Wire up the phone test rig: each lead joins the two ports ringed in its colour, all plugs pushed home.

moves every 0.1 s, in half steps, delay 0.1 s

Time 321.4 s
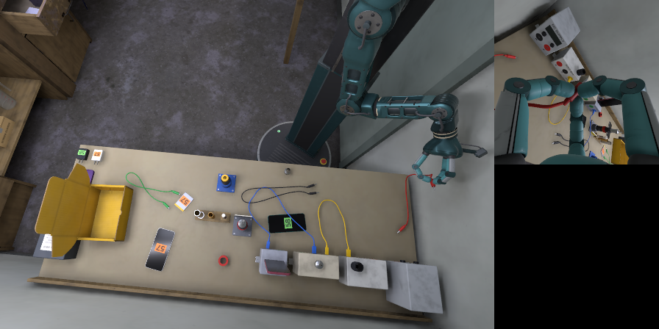C572 R650691295485545412412453491008t500488636i509505635m488507636e596692373

R505514474506490498500t500505496i501500501m507493493
R501508480504492498500i501500501m507493493
R502506488i500499501m507493493
R500502496502498500500m507493493
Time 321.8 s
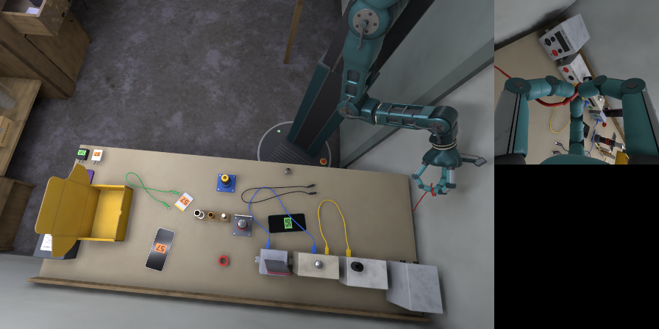C572 R651695289492550414413455482009t500488636i510506636m488507636e596692370

Ri499499500m507493493
Rm507493493
Rm507493493
R500500500m507493493
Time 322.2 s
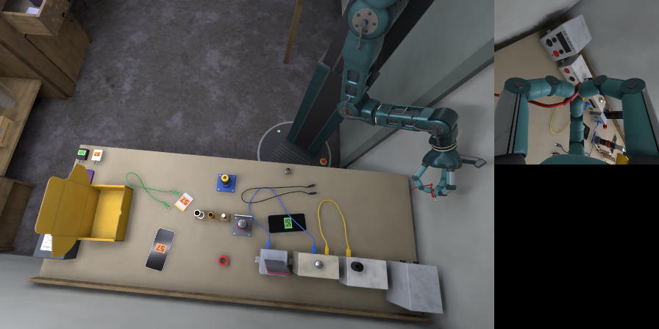C572 R651695288493551414413455481009t500488636i510506636m488507636e596692370

Rm507493493
Rm507493493
Rm507493493
Rm507493493
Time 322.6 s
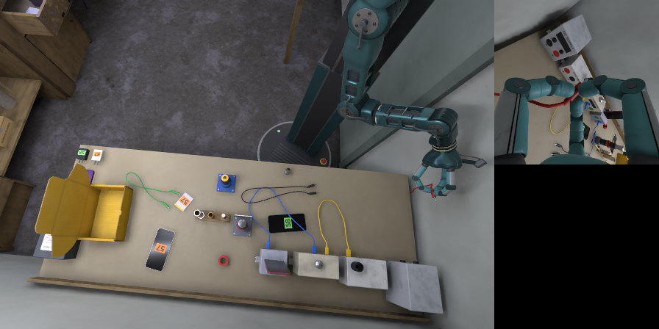C572 R652695288493551414413455481009t500488636i510506636m488507636e596692370

Rm507493493
Rm507493493
Rm507493493
Ri499499499m507493493
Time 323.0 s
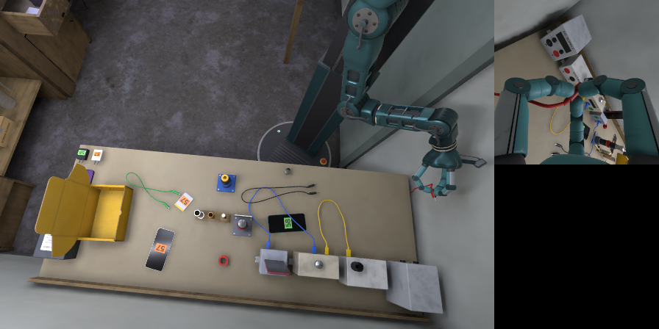C572 R652695288493551414413455481009t500488636i510506636m488507636e596692370

Ri499499499m507493493
Rm507493493
Rm507493493
Rm507493493
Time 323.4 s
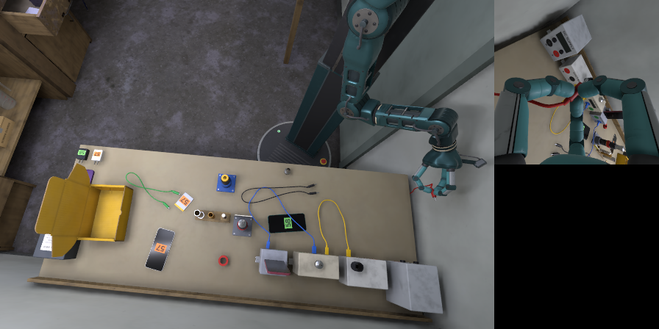C572 R652695288493551414413455481009t500488636i510506635m488507636e596692370

Rm507493493
Rm507493493
Rm507493493
Rm507493493
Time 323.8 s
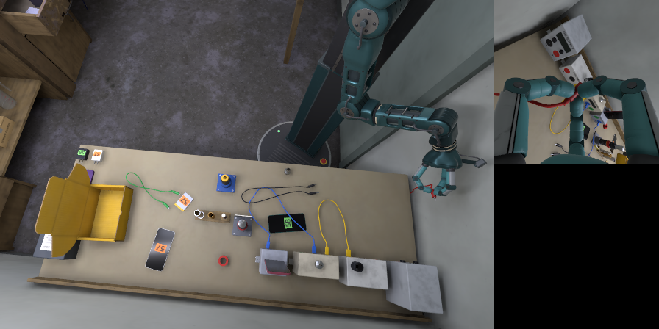C572 R652695288493551414413455481009t500488636i510506635m488507636e596692370

R498500500m507493493
R488500502498506500500m507493493
R476498507496512502500m507493493
R462498511494516502500m507493493
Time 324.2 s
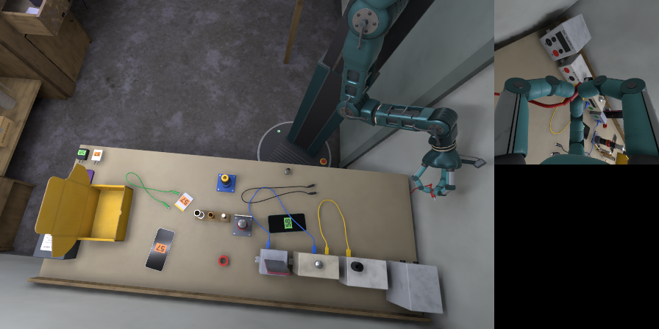C572 R650695288491550414412455483009t500488636i510505635m488507636e595692370

R450500514494522502500m507493493
R439500516492528504500m507493493
R429498518490534506500m507493493
R425498519490536506500i500499501m507493494
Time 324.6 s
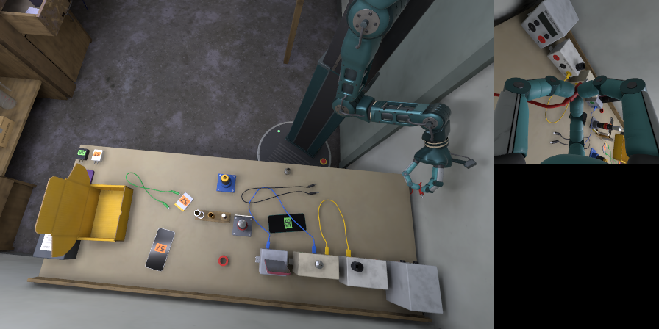C572 R640695291477546414412453499009t500488636i510505635m488507636e592693374

R425500519490536504500i500499501m507493493
R425502517490534504500m507493493
R424502515490532506500i500499500m507493493
R422500513492530506500i500499500m507493494
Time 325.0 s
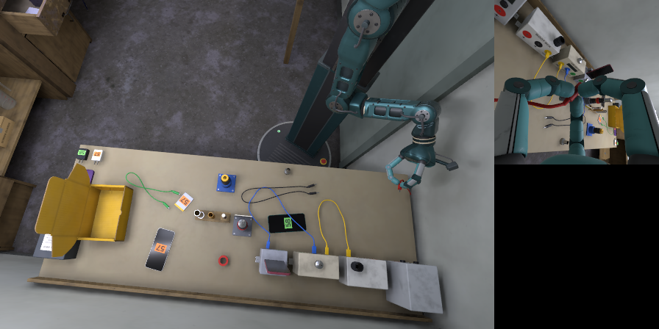C572 R623695295454539420417450525009t500488636i510506636m488507636e587694378

R422502513492528504500i499499500m507493494
R424504511494526502500m507493494
R424504509496524502500m507493494
R422504509498522502500m507493493
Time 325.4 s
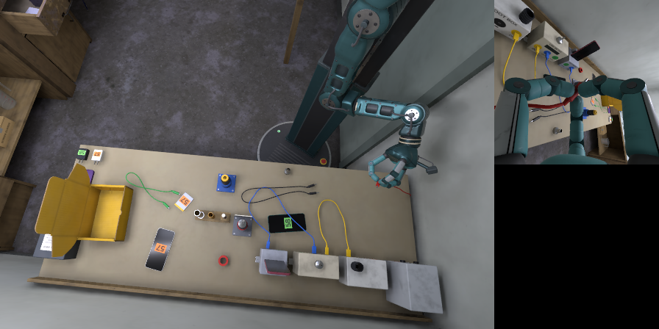C572 R606695298437533430425450544009t500488636i510506636m488507636e581695382

R420506507500520502500m507493493
R420506505500520502500m507493493
R420506505498520502500m507493493
R420506505498520502500m507493493
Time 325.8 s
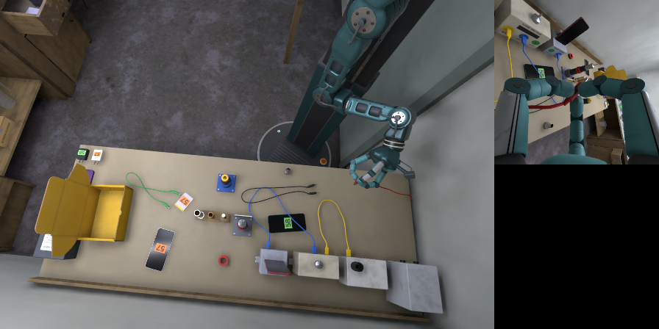C572 R588696299426532440434450555009t500488636i510506636m488507636e576695386

R424506505500520502500m507493493
R434504504500518502500m507493493
R446504504498514502500m507493493
R460504503498510500500m507493493
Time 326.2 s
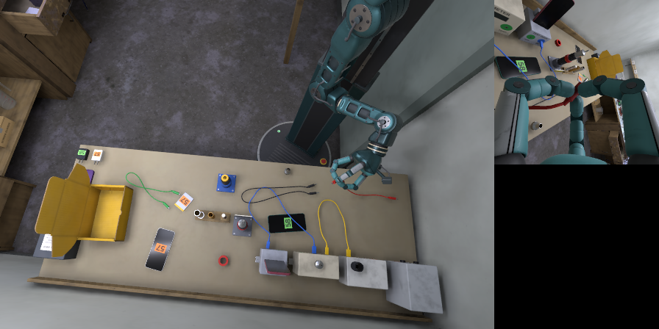C572 R572697300418530452443449565009t500488636i510506636m488507636e573695390

R472502503500506500500m507493493
R486500500t500505497m507493493
R496500500i499499499m507493493
Rm507493493
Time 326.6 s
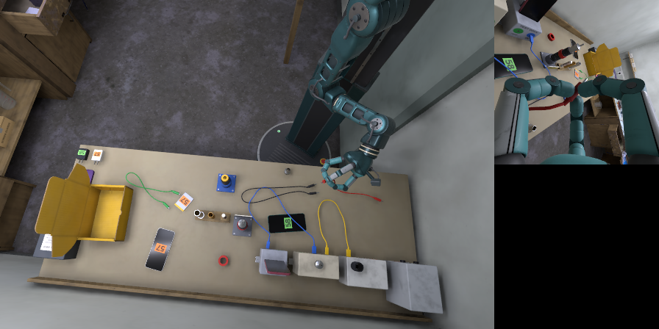C572 R565698301416530456447449568009t500488636i510506636m488507636e573695391

R500500500500502500500m507493493
Ri500499500m507493494
Ri500499500m507493493
Ri500499500m507493493
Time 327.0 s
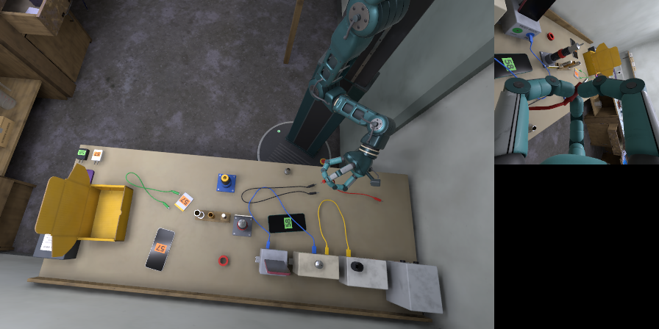C572 R565698301415530456447449568008t500488636i509505635m488507636e573695391

Ri500499500m507493493
Ri500499500m507493493
Ri500499500m507493493
Ri500499500m507493493
Ri500499500m507493493
Ri500499500m507493493
R494504496i500499500m507493493
R488510492i500499500m507493493
R478518487502500498500i500499500m507493493
R471522483502500496500i500499500m507493493
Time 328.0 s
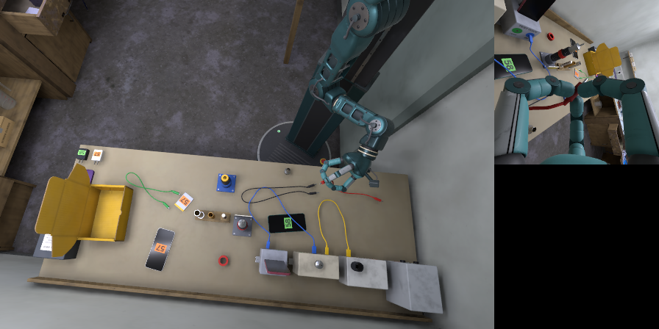C572 R564699300415530456447449568008t500488636i509505635m488507636e573695391

R463530475502502496500i500499500m507493493
R459536467502500494500i500499500m507493493
R461540461504498494500i500499500m507492493
R467540457504494494500t500506496i499498500m508492493
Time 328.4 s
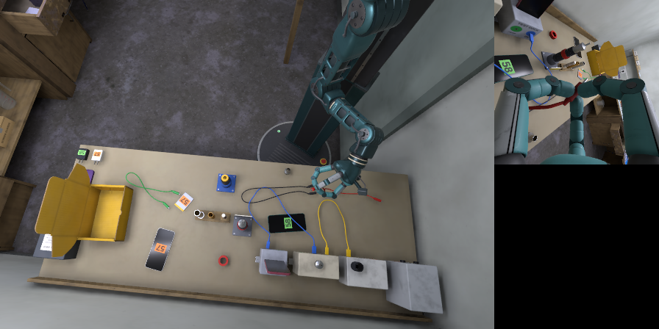C572 R556705295416533457446450568008t500488636i509505635m488507636e574695391

R476538453504490494500i498498499m509491492
R486538448502486494500t500507495i497497498m509491491
R498538446502484494500i498498499m509491491
R508538448504480494500i498498499m509491491
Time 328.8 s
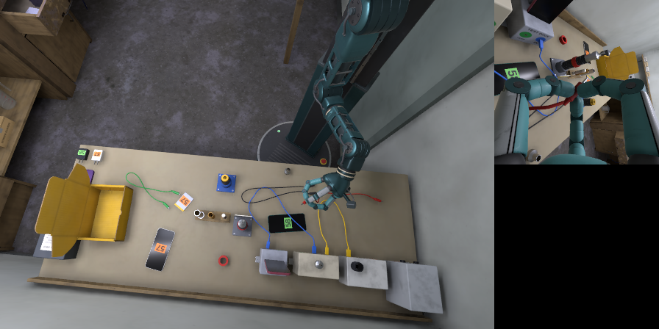C572 R551714284420538453440451563008t500488636i509505635m488507636e576695387

R520534451506478494500i499498500m509491491
R530532455506476492500i499499500m509491491
R539530461504476492500t500506496i502500502m507492493
R547530464504474494500i501500501m507492493
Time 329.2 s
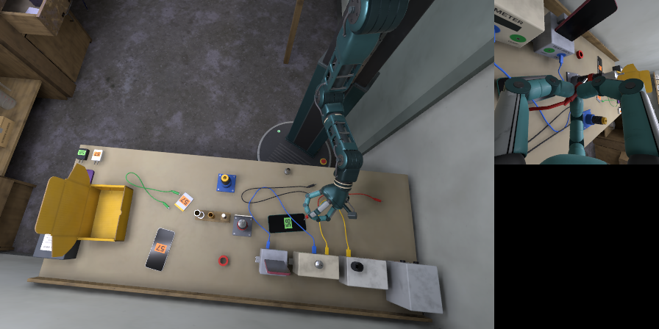C572 R555722273430543443429452551007t500488636i508505635m488507636e577695380

R555528470506474494500i501499501m508492492
R557528476508474494500t500505496i501499500m507493493
R559526482506474494500i500499500m507493493
R562526486506474494500i500499500m507493493
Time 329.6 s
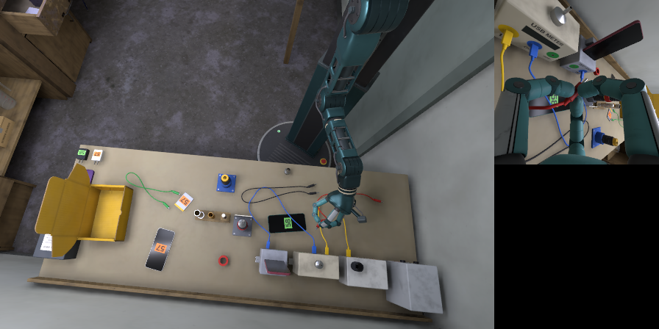C572 R567728266443548433419453535008t500488636i509505636m488507636e578695377

R564524490506476494500i500499500m507493493
R564524492506476496500i500499500m507493493
R564522494506476496500i500499500m507493493
R564524498506476496500i500499500m507493493
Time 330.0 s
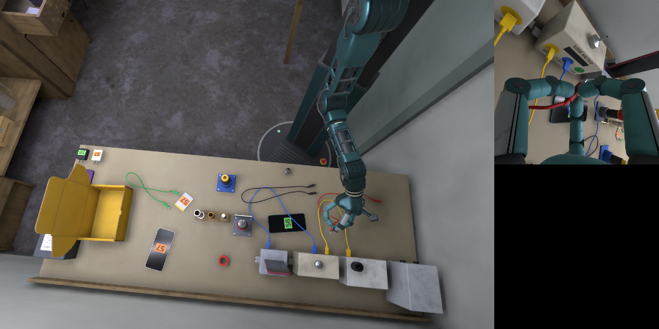C572 R581734264458553426412455518009t500488636i510506636m488507636e578695374

R560522500506478498500i500499500m507493493
R550518500504482498500i500499500m507493493
R538512501502486498500i500499500m507493493
R526508501502490498500i500499500m507493493
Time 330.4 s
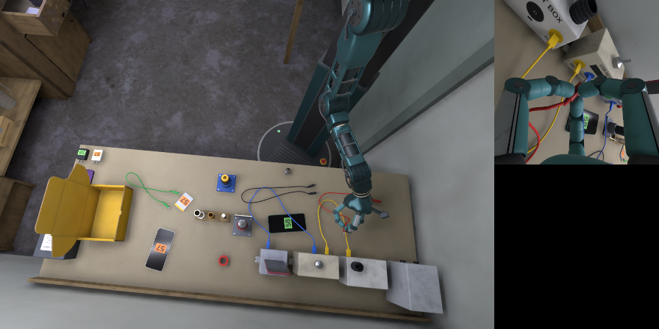C572 R594739263471556423410456502009t500488636i510506636m488507636e580694372

R516506501502494498500i500499500m507493493
Ri500499500m507493493
Ri500499500m507493493
Ri500499500m507493493
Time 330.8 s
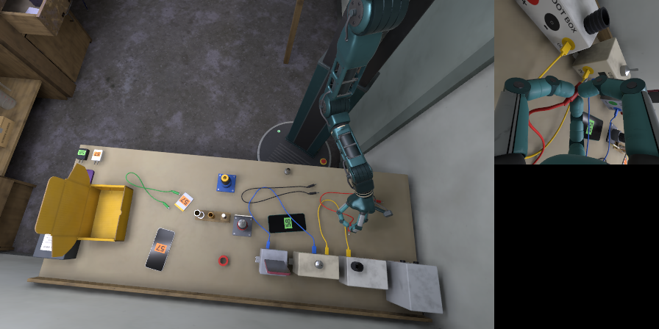C572 R598740264475557422410457497009t500488636i510506636m488507636e580694372

Ri500499500m507493493
Ri500499500m507493493
R500498500i500499500m507493493
Ri500499500m507493493
Ri500499500m507493493e500512500
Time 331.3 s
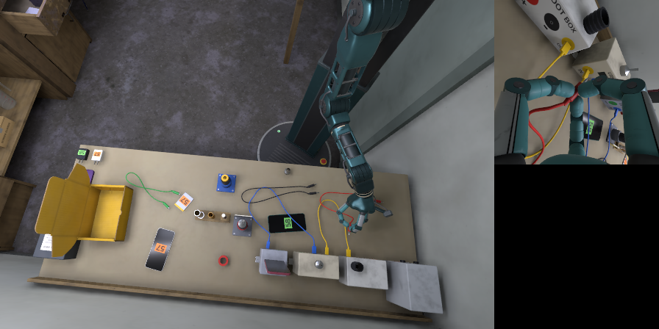C572 R598740264475558422410457497009t500488636i510506636m488507636e580694372

Ri500499500m507493493e500520500
Ri500499500m507493493e500526500
Ri500499500m507493493e500526500
Ri500499500m507493493e500530498
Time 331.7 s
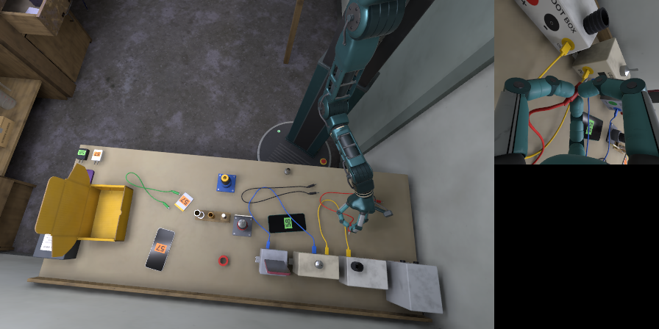C572 R598740264475558422410457497009t500488636i510506636m488507636e580698372

Ri500499500m507493493e500534498
R500498498i500499500m507493493e502538496
Ri500499500m507493493e502540494
Ri500499500m507493493e502540494
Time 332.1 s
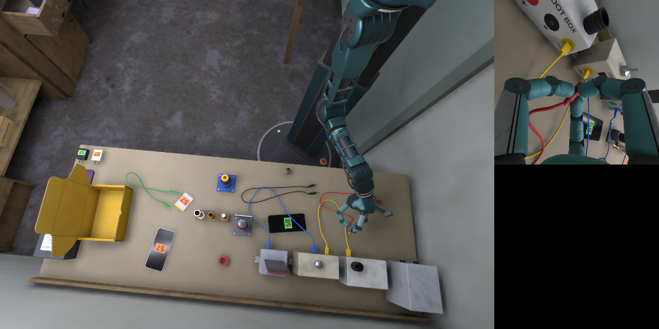C572 R598740263475558422410457497009t500488636i510506636m488507635e580705372

Ri500499500m507493493e502540494
Ri500499500m507493493e502540492
Ri500499500m507493493e502540490
Ri500499500m507493493e504540490
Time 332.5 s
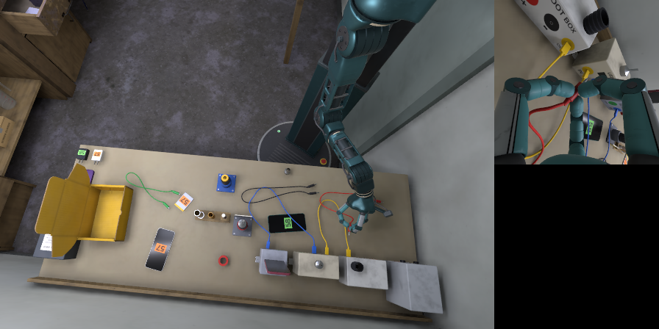C572 R598740263475558422410457497009t500488636i510506636m488507635e580714370

Ri500499500m507493493e504540488
Ri500499500m507493493e504540486
Ri500499500m507493493e504538486
R500500500t500505497i500499500m507493493e504534486
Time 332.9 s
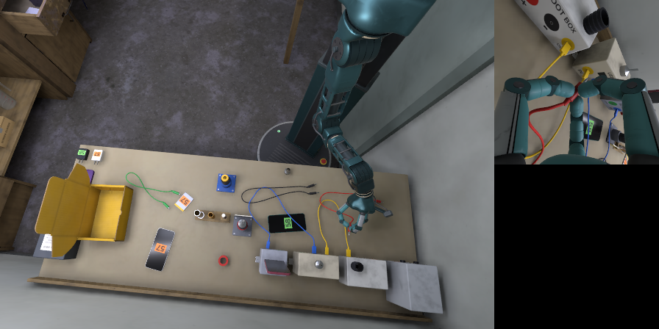C572 R598740263475558422410457497009t500488636i510506636m488507635e581722368

Ri500499500m507493493e504528488
Ri500499500m507493493e502522490
Ri500499500m507493493e502516492
Ri500499500m507493493
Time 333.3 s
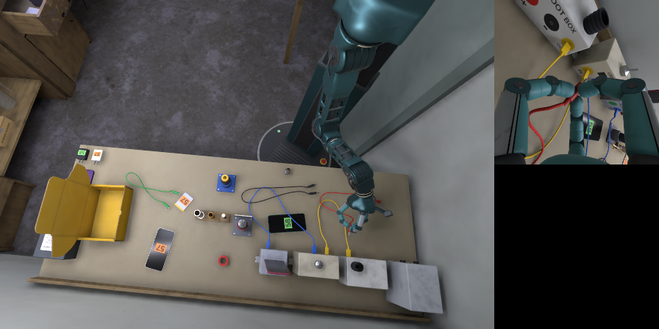C572 R598740263475557422410457497009t500488636i510506636m488507635e582729365

R500502500i500499500m507493493e502508496
Ri500499500m507493493
Ri500499500m507493493
Ri500499500m507493493
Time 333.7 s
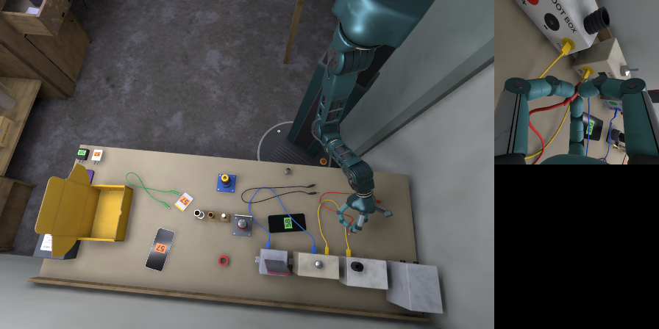C572 R598740263475558422410457497009t500488636i510506636m488507635e582730364

Ri500499500m507493494
Ri500499500m507493494
Ri500499500m506493494
R510504498500498500500i500499500m506493494
R522510493500496500500i500499500m506493494
R538518487502492500500t500504497i500499500m506494494
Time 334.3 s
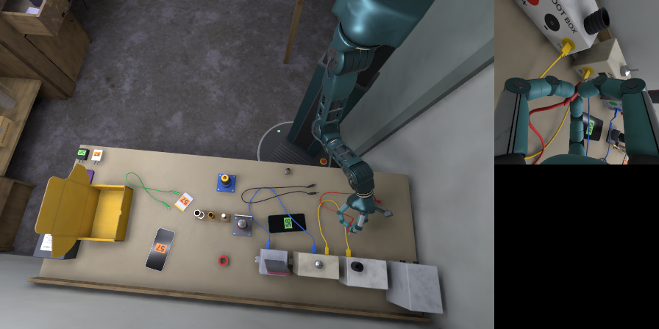C572 R599740263476558422410457497009t500488636i510506636m488507636e582730364

R553524480502488500500i500499500m506494494
R567530476504484500500i500499500m506494494
R577536473504478498500i500499500m506494494
R579538469504478498500i500499500m506494494
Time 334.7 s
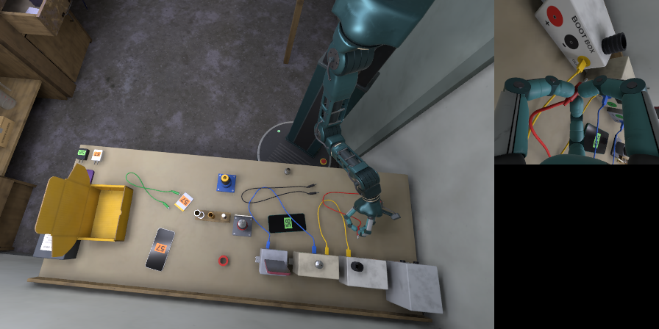C572 R610745259482559421410457489009t500488636i510506636m488507636e585729361

R571538468504480498500t500505497i499498499m507493494
R551538464504484500500i498498498m507493493
R529536465502490500500t500506496i497497498m508492492
R511526470i498498499m507492493
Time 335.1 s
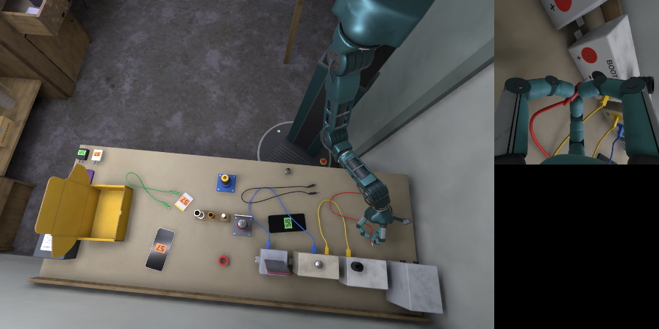C572 R625754252493561421413458475008t500488636i509505635m488507636e589726353

R499516480i499499500m507492493
R498508490t500504497i502500502m506493494
Rt500503498i502500502m505494495
Rt500504497i502500502m505494495
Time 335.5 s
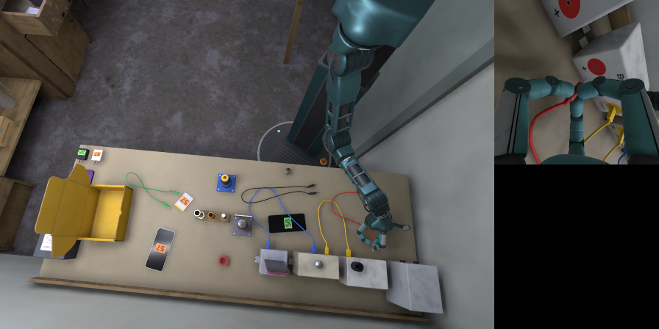C572 R626758248495561421413458473008t500488636i508505635m488507636e590724349

Ri501500501m505494495
Ri500499500m505494495
Ri500499500m505494495
R500500498i500499500m505494495
R500498492i500499500m505494495
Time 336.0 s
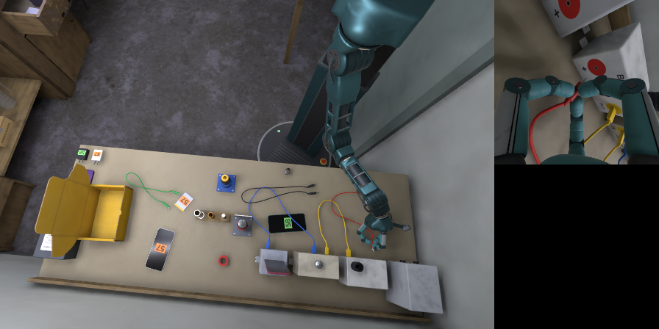C572 R626758248495561421413459473009t500488636i510506636m488507636e590724349

R499496484500502498500i500499500m505494495
R501494478i500499500m505494495
R501496476500502500500i500499500m505494495
R499496480500502500500i500499500m505494495
